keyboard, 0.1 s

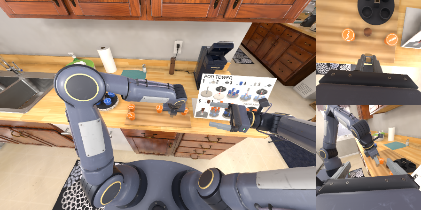R 243 386 267, -93 18 33, 35 7 93, 110. L 86 520 370, 3 95 30, 99 0 -10, 22. Base. Camera 1548, 0 77 63, 100 0 0

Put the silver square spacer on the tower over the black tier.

L> a22 r5 w9 x5
